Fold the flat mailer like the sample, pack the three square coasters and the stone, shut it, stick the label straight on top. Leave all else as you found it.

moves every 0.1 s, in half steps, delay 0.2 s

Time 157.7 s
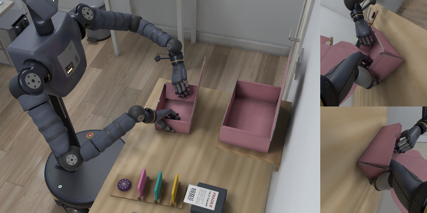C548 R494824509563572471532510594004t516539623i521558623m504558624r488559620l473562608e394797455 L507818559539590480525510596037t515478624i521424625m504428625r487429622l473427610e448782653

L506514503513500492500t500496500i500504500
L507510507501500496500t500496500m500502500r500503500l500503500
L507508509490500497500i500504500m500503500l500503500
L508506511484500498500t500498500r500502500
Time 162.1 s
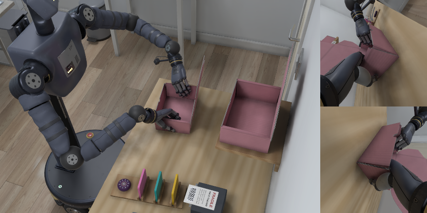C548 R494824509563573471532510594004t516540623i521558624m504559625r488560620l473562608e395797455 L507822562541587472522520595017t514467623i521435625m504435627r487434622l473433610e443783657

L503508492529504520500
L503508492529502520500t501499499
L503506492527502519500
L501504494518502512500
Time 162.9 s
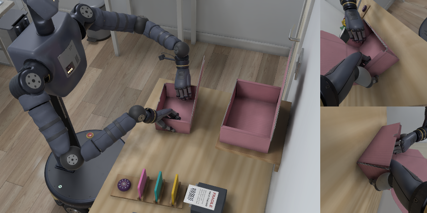C548 R494824509563573471532510594004t516540623i521558624m504559625r488560620l473562608e395797455 L506824561520598501523495597023t515471623i522433625m504434626r487434622l473432609e457779644

Li500505499r501502500
L503500495t501491498
Lt501494499i500502500r501502499l500501500
Lt500496499i500501500m500502500
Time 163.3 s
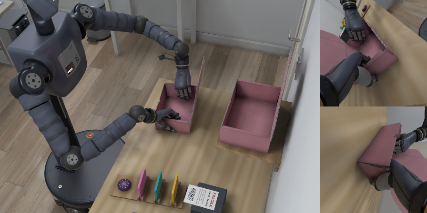C548 R494824509563573471532510594004t516540623i521558624m504559625r488560620l473562608e395797455 L506824562520598501523495597017t515468623i521436624m504437625r487438622l472436609e456779644

L501500496t500498500i500499500m500501500r500501500
Lt500499500i500498500r500499500
Lt500500501m501500500
hold
Lt500493498i500502500m500501500
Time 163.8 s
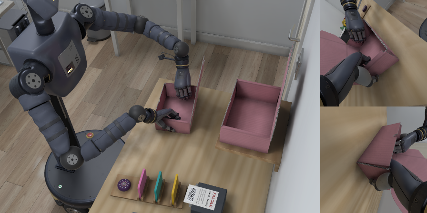C548 R494824509563573471532510594004t516540623i521558624m504559625r488560620l473562608e395797455 L506823561520598500523495597019t515470624i521435624m504437625r488438621l473437609e456779644

L504504497500500500500t502481493i500508498m500505498r500502500
L504504499500500498500t503470487i500515496m500509497r500503499
L502502500497500496500t503468486i499515495m500509497r500504499
L500500498493502493500i499514495m500509497l500502500
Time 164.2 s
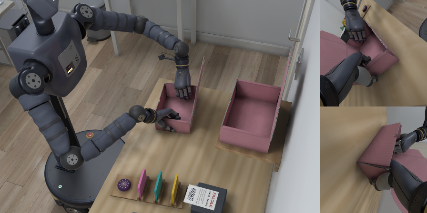C548 R494824509563573471532510594004t516540623i521558624m504559625r488560620l473562608e395797455 L506823561520598500523495597018t515469624i521436624m504436625r488438621l473437609e456779644

L499500496488502489500i499513495m500509497r500503499l500503500
L500502498486500486500t505473487i500514495m501510496r500503499l500503500
L498502498483500482500l500503500
L498502498481500480500t505474488m501509496r500503499
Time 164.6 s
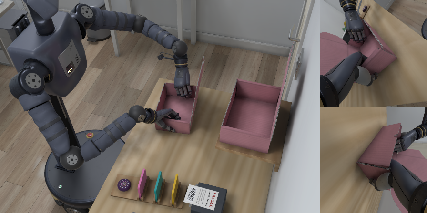C548 R494824509563573471532510594004t516540623i521558624m504559625r488560620l473562608e395797455 L507823563526597496523497597006t514462622i520441623m504441624r488440621l473439609e454779648

L498502498481500480500i499513495r500504499
L498502500483500480500l501502499
L498502500483498482500t505475488l501503499
L500500498486498486500
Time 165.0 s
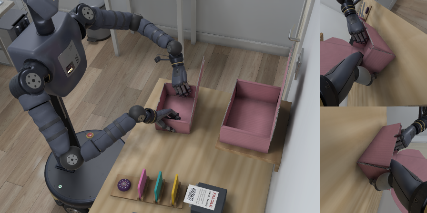C548 R494824509563573471532510594004t516540623i521558624m504559625r488560620l473562608e395797455 L507823563538591485523506597004t515460621i521442624m504441625r487440621l472440609e448781654

L502500498
L504500497495500495500
L504500497i499511496m500507497r501505498
Lt503474487
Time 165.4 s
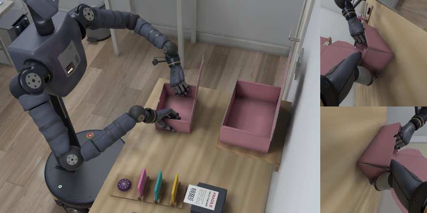C548 R494824509563572472532510594004t516540623i521558624m504559625r488560620l473562608e395797455 L506824563546586479523511597004t516462622i521443623m504442625r487441621l473440609e444781658

hold
hold
Lt502474487
L502498498
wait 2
L504500497i500510495
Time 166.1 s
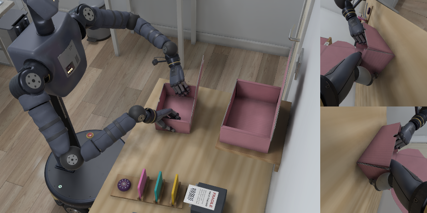C548 R494824509563573472532510594004t516540623i521558624m504559625r488560620l473562608e395797455 L506823563547586479523511597004t516462622i520443624m504442625r488441621l473440609e444781658

hold
L503504495503500492500
L501508496510500486500i500510496
R497540492493502491500 L499512496511500480500
R497542492 L497516496509502479500t502473487i500513495m500510496
R497542492492500489500 L497522496505502477500t501472487
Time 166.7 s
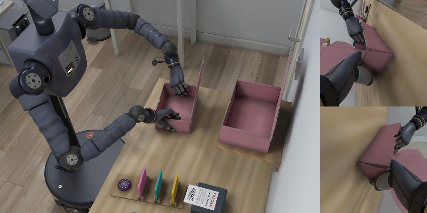C548 R494824509563573471532510594004t516540623i521558624m504559625r488560620l473562608e395797455 L506824563550585483523506597004t516461622i520443623m504442625r488441621l473441609e445781657

R497544492492500487500 L498530498501504478500
R495544493492500485500 L498536500499504478500t503470485i499513495r500501500
R497548492492500485500 L498544502497504478500
L500546502496504482500r500501500
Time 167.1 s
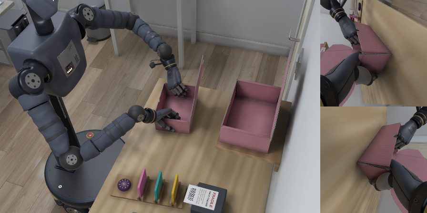C548 R494823509564571471532510594004t516540623i521558624m504559625r488560620l473562608e394797455 L506823563561578487524498597004t517463623i522444623m503444625r488444620l473443608e443782658

L500548502
R499550492
hold
L500544502496506486500
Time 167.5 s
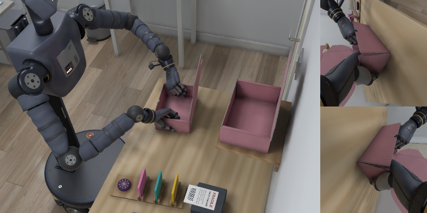C548 R494823509565570471532510594004t516540623i521558624m504559625r488560620l473562608e394798455 L506823563564575487523497597004t517463623i522445624m503445625r488444620l473443608e442783658

L500546502498508484500
L500548502499508480500
L500548502501508478500
L500550502501508478500
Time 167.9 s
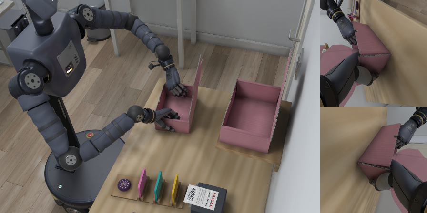C548 R494823509565570471532510594004t516540623i521558624m504559625r488560620l473562608e394798455 L506823563565575488523496597004t517463623i522444624m503445625r488444620l473443608e442783658

L500552502r500501500
hold
Lr500501500
hold
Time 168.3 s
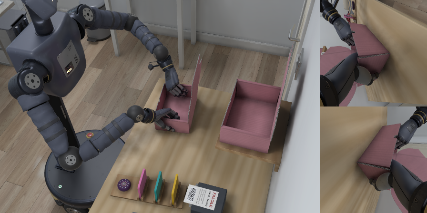C548 R493823509565570470532510594004t516540623i521558624m504559625r488560620l473562608e394798455 L506823563568573490524491597004t517463623i522444624m503445624r488445620l473443608e442784658

Lt502470486i498512495r500501500
L500550502496508484500t501475489i498509496m501505497
Lt501479492i498506497m501504498l500499500
L501552504498508484500t500482493i499505498m501503498
Lt500483494i499504499m500502499
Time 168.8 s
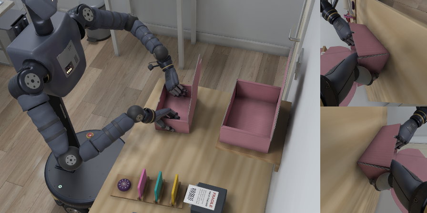C548 R493823509565570470532510594004t516540623i521558624m504559625r488560620l473562608e394798455 L506823562568572490524490597004t517464623i522444624m504445624r488446620l473443608e442784658

L501550504496506484500t500484494i500503499r500499501
Lt500485495l499499501
Lt500485495i500502499
L503550506t500486495m500501499r500501500
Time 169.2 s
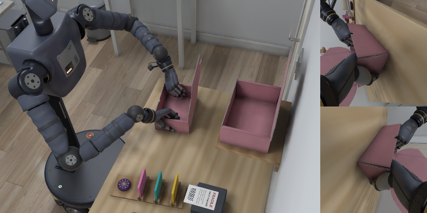C548 R493823509565570470532510594004t516540623i521558624m504559625r488560620l473562608e394798455 L506823562569572491524489596005t517465624i521445624m504446624r488446620l473442609e442784657

Rt503525488i499488496m500493497r500499500 Lt500488496l500501500
R501538494494500489500t501511496i500495499m500497499 L503540504497506490500t500495499i500501500m500501500r500501500
R503528495497500492500t500499500i500501500m500501500r500501500 L502528502497504492500t500501500i500499500m500499500r500499500l500499500
R504518499497500494500t500498500i500502500m500502500r500502500l500502500 L504516499497502494500t500502500i500498500m500498500r500497500l500497500
R504504499497500494500t500498500i500503500m500503500r500504500l500504500 L504504499497500494500t500502499i500496500m500496500r500495500l500496500
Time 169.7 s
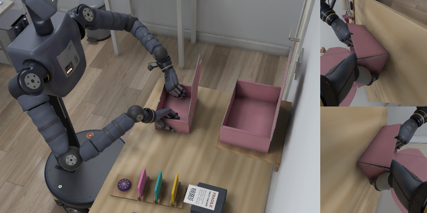C548 R493823509564571470532510594005t516539623i521559624m504560625r488560620l473562608e394798455 L506824562569572491524488596006t516467624i521445624m504446624r488446621l472441609e442784657

R504498499499500492500t500497500i500504500m500504500r500505500l500505500 L504498499497500494500t500503499i500495500m500495500r500495500l500495500
R504494499499500492500t500491500i500507500m500505500r500506501l500506500 L502494500t499506500i500492501m500490501r500491500l500492500
R500492500t500489501i500507501m500504500r500503501 L500492500t499506500m500491501r500491500l500493500
R498490500t500489501i500504501m500503500r500502501l499502501 L498492500t499504500i500495501
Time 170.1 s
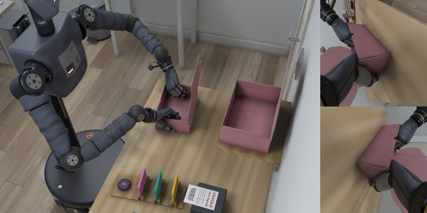C548 R494823509563572471532510594013t515535623i521563624m504563625r488564620l473566609e394797455 L506823562569572492524489596014t517470624i521440624m504441624r488441621l473436609e442784657

Ri500500501l499501501 L500496500t499501501i500497501m500497501
R500498500t500499500 L500500500t499499501
Rt500502500
Lt500499500
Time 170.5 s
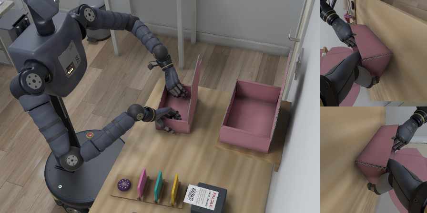C548 R494821509565570470532510594029t515523624i521568625m504567625r488567621l472570609e394797455 L506821562570571491524489596027t515475624i521434625m504433625r488433621l473431609e442784658

hold
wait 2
R496502501 L496504501
R494502499
hold
